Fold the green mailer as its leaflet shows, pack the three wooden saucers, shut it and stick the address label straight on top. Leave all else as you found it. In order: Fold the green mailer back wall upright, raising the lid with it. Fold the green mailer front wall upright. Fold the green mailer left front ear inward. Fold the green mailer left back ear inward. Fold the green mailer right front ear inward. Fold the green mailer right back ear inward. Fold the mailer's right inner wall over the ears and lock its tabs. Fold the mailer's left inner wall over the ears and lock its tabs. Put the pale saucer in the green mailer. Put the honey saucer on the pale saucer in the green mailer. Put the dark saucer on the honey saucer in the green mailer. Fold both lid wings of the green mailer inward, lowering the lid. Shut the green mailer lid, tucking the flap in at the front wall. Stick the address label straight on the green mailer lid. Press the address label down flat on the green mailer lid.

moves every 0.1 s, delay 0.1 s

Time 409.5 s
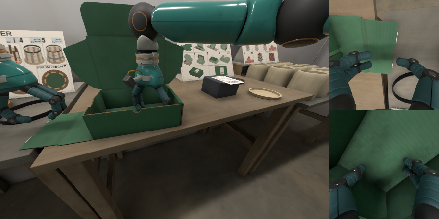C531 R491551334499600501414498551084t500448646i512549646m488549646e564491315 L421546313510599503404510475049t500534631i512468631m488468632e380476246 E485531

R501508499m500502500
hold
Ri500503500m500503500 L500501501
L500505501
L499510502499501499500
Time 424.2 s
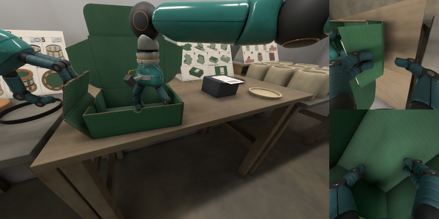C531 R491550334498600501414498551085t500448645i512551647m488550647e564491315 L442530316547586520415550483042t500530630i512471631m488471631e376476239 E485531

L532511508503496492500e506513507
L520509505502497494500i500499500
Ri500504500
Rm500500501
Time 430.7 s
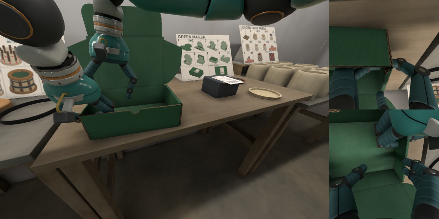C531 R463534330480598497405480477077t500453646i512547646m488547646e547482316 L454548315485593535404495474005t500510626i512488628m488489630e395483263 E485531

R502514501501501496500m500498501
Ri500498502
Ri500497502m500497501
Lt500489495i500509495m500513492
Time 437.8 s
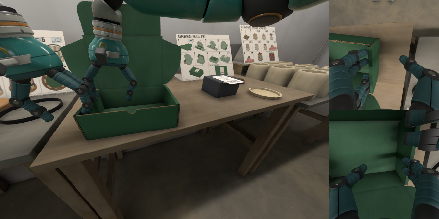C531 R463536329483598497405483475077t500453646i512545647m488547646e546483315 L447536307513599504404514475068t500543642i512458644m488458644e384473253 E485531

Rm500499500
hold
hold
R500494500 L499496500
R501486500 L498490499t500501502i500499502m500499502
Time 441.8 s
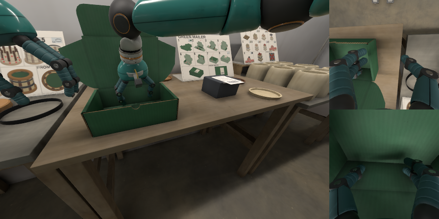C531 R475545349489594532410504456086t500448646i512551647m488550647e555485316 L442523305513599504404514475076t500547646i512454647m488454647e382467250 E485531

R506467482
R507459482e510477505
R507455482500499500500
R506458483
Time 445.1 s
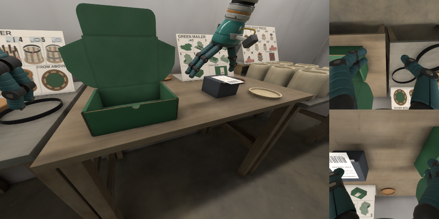C531 R546524354487596523409498458126t500407633i512592635m488594634e617466299 L436519289497599513404500473076t500547646i512454647m488454647e376460239 E485531

R555502511498501499500t500504503i500496502m500495503
R554502512498501499500t500500501i500500501m500498501e515488482
R553503513497502499500t500503501i500498501m500497502e511490486
R553504513t500501501i500499501m500498502e508494490
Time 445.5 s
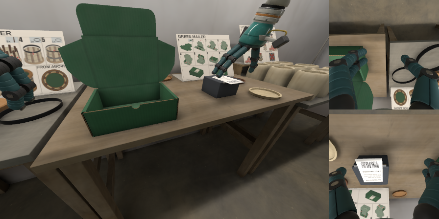C531 R567525358488597521409498459126t500410636i512589637m488590636e625461290 L436519289497599513404500473076t500547646i512454647m488454647e376460239 E485531

R553506513498501499500t500504502i500498501m500498501e506499493
R553504515498502499500t500507504i500496502m500496502e503499496
R552507516498502498500t500501501i500500501m500499501
R551508517498502498500t500505502i500496502m500495502
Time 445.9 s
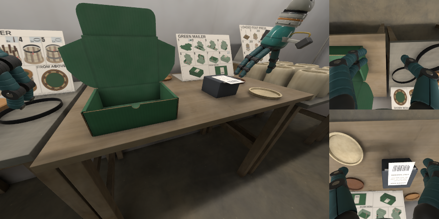C531 R593527365490598517408497462126t500414638i512587638m488587638e628459287 L436519289497599513404500473076t500547646i512454647m488454647e376460239 E485531

R548510518498502498500t500498499i500501499m500501499
R544511517498502498500t500497499i500501500m500501500
R534513514498502498500i500502500m500502500
R524514511498502498500i500501500
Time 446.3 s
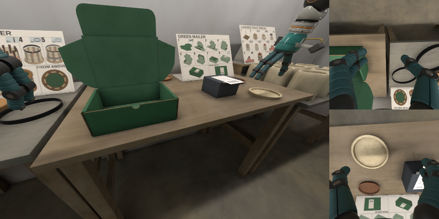C531 R614531373493599514407498464126t500415639i512586639m488586639e625464291 L436519289497599513404500473076t500547646i512454647m488454647e376460239 E485531

R512510506499502498500
hold
R501499501
hold
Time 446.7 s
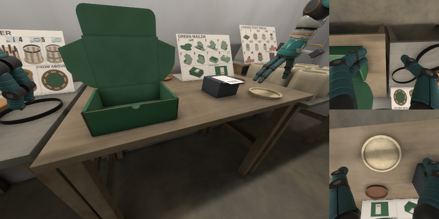C531 R620535376495599513406499467126t500412638i512586639m488586639e622468294 L436519289497599513404500473076t500547646i512454647m488454647e376460239 E485531

hold
R501514502t500503501
R504526503t500507503i500497501m500497501
R504530503t500505503i500497503m500496503
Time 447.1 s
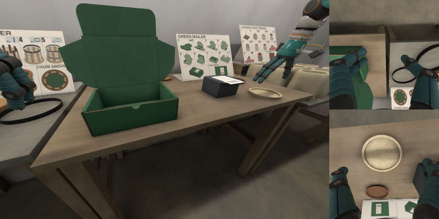C531 R621537376495599513406500467126t500413638i512587639m488586639e622469295 L436519289497599513404500473076t500547646i512454647m488454647e376460239 E485531

R503524502t500502501i500499501m500498501
R501520501t500504502i500497502m500496502
R501516500t500498499i500498501m500499501
R500509500t500503502i500495503m500497502
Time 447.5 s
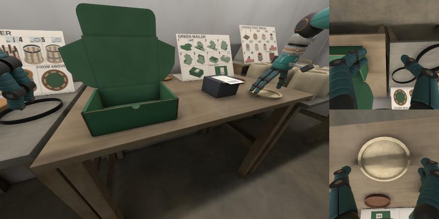C531 R622548377495599513406500467126t500418641i512584641m488583641e619475297 L436519289497599513404500473076t500547646i512454647m488454647e376460239 E485531

Rt500499500i500497502m500499501
Rt500502501m500498501
R500500500t500506503i500494503m500495503
Ri500493504m500493504
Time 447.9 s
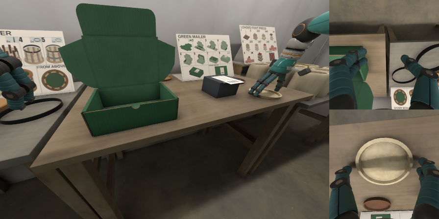C531 R622550377495599513406500467126t500419642i512580643m488581642e618476297 L436519289497599513404500473076t500547646i512454647m488454647e376460239 E485531

Rt500509503i500488503m500489504
Rt500508502i500489502m500489502
Ri500488501m500489501
Rt500504500i500488500m500488500
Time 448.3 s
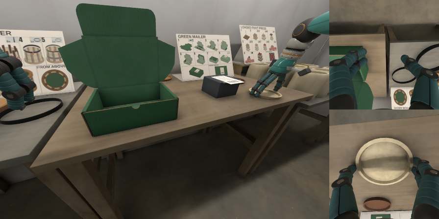C531 R622551377496599513406500467122t500429645i512568647m488569647e618476297 L436519289497599513404500473076t500547646i512454647m488454647e376460239 E485531

Rt500505500i500489500m500488500
Rt500502502i500500501m500500501
Rt500510504i500499501m500499501
Rt500517505i500495502m500495502
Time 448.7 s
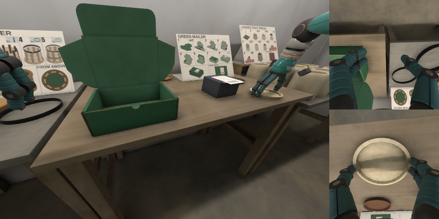C531 R622551377496599513406500467119t500428645i512563647m488564647e618476297 L436519289497599513404500473076t500547646i512454647m488454647e376460239 E485531

Rt500515504i500491502m500491502
Rt500515503i500488502m500488502
Ri500487502m500487502
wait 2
R500487500
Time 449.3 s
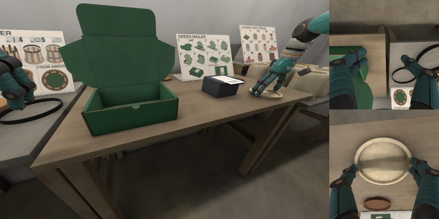C531 R622550377496599513406500467116t500431646i512563647m488564647e619476297 L436519289497599513404500473076t500547646i512454647m488454647e376460239 E485531

R498473498e507481495
R490460491
R480457484500500500500
R470460479
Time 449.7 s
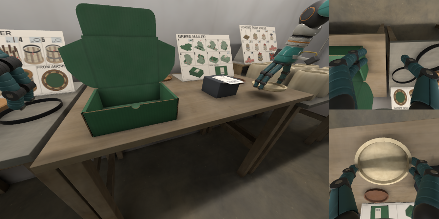C531 R619538375496599513406500467116t500431646i512563647m488564647e622469294 L436519289496599513404500473076t500547646i512454647m488454647e376460239 E485531

R462467477500500500500
R457473477
R454478478
R451482479499499500500
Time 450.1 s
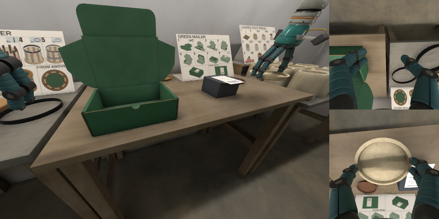C531 R603525365496599514406501467116t500431646i512563647m488564647e628459287 L436519289497599513404500473076t500547646i512454647m488454647e376460239 E485531

R449485481
R448489483500500500500
R448491483e491501512
R447493484e488502516 Le501497500
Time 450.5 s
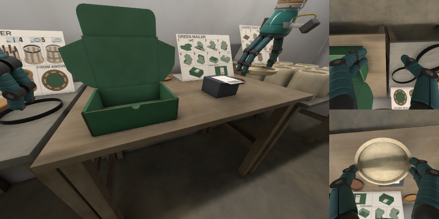C531 R581519357496599514406501467116t500431646i512563647m488564647e627457287 L436519289496599513404500473076t500547646i512454647m488454647e376460239 E485531

R447496486e483505520
R446497487e481510522
R446501487e476511525
R446501488e472512526
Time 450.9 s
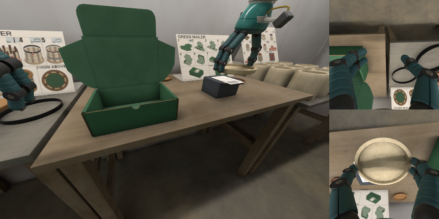C531 R558517350496599513406501466116t500431646i512563647m488564647e621459295 L436520289496599513404500473076t500547646i512454647m488454647e376459239 E485531

R445499489e469511526
R445504488e465513526
R445504488e463512524
R446504489e459510522
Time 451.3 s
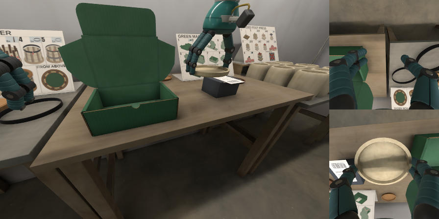C531 R537518345496599513406501466116t500431646i512563647m488564647e607464306 L436519289496599513404500473076t500547646i512454647m488454647e376460239 E485531

R446507489e456510521
R446507489 L500500500
R445508489
R445508489
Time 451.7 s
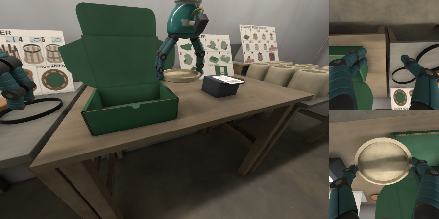C531 R514520340496599513406501466116t500431646i512563647m488564647e589468315 L436519289496599513404500473076t500547646i512454647m488454647e376460239 E485531

R446509488
R448509488
R453509489
R461508490
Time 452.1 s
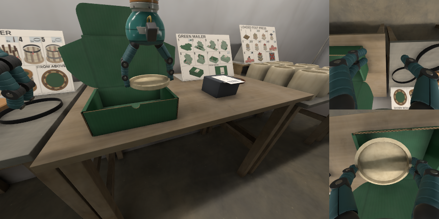C531 R488524334496599513406501466116t500431646i512563647m488564647e567472319 L436519289496599513404500473076t500547646i512454647m488454647e376459239 E485531

R471507492
R484503496
R494501499500500501500
R500500500
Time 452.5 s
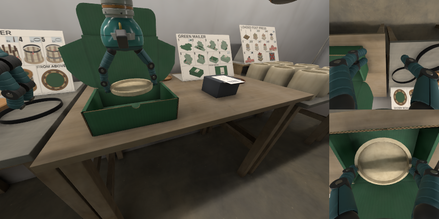C531 R478527331496599513406501466116t500431646i512563647m488564647e555474318 L436519289496599513404500473076t500547646i512454647m488454647e376459239 E485531

hold
R500502500
R500514501
R500527502
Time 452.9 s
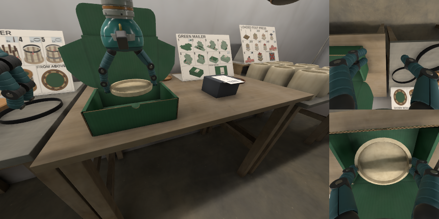C531 R478528331495599513406500466116t500431646i512563647m488564647e555474318 L436519289497599513404500473076t500547646i512454647m488454647e376459239 E485531

R501534503500501500500e501514497
R500534503
R500529502
R500526501
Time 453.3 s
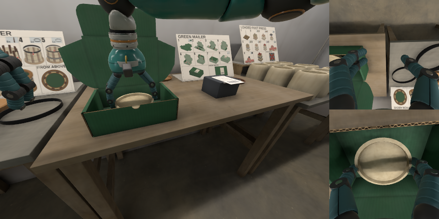C531 R478542332496599513406500467116t500431646i512563647m488564647e555481317 L436519289496599513404500473076t500547646i512454647m488454647e376460239 E485531

R501519501
R500514500t500510502i500491502m500491502
Rt500503501i500497501m500497501
R500502500t500499500i500501500m500501500
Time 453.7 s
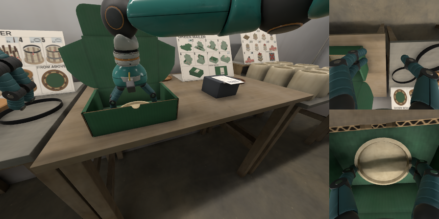C531 R478549332496599513406500467116t500431646i512563647m488564647e555485316 L436519289497599513404500473076t500547646i512454647m488454647e376460239 E485531

Rt500498500i500502500m500502500
Rt500497500i500503500m500503500
Rt500497500i500505500m500504500
Rt500490496i500513497m500513497
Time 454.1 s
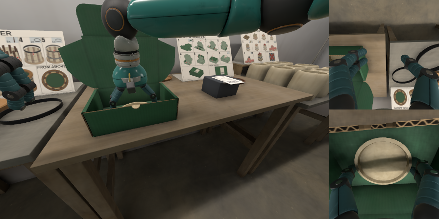C531 R478550333495599513406500467122t500427646i512566647m488567647e555486316 L436519289497599513404500473076t500547646i512454647m488454647e376460239 E485531

Rt500493497m500511497
hold
hold
hold
hold
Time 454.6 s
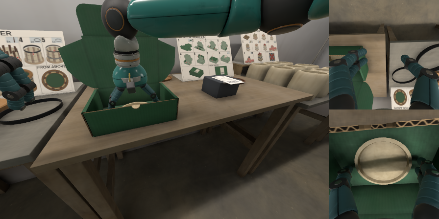C531 R478550333495599513406500467126t500420643i512578644m488578644e555486316 L436519289497599513404500473076t500547646i512454647m488454647e376460239 E485531

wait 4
R500482498t500499499i500502499m500502499
R501464497t500498498i500503498m500503498
R501456497
R504460498500500500500t500498499m500502499
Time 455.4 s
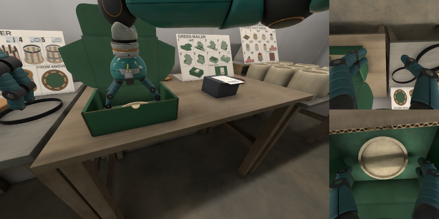C531 R478544332495599513406500467126t500420642i512579644m488579644e555482316 L436519289497599513404500473076t500547646i512454647m488454647e376460239 E485531

R514468504502501500500
R527477511504501501500
R538486518505501501500e538488502
R544492522504501501500
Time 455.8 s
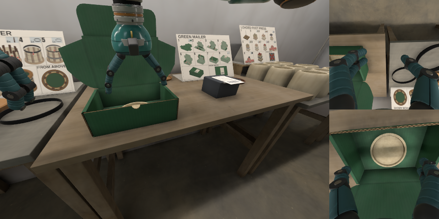C531 R484528334494598517405500468126t500417641i512581642m488582642e562475318 L436519289497599513404500473076t500547646i512454647m488454647e376460239 E485531

R547495523504501501500
R547495523504501501500
R546495523504501501500
R546496523504501501500
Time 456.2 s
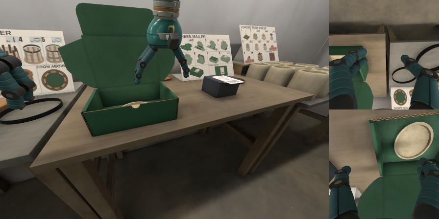C531 R501525343493597522405500469126t500417641i512581642m488582642e581472317 L436519289497599513404500473076t500547646i512454647m488454647e376459239 E485531

R546497523504501501500
R547497523504501501500
R546497523504501501500e535489483
R546497523504501501500
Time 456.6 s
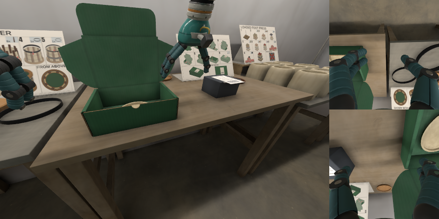C531 R521523353492596528404500471126t500417641i512581642m488582642e598470311 L436519289497599513404500473076t500547646i512454647m488454647e376460239 E485531

R547496524504501501500
R547496524504501501500
R546495524504501501500
R545495523504501501500
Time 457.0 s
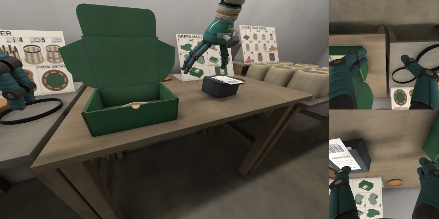C531 R543522365490593535404500472126t500417641i512581642m488582642e611466303 L436519289497599513404500473076t500547646i512454647m488454647e376460239 E485531

R541495521504501501500
R535495518504500501500
R521498511503500501500
R508499504
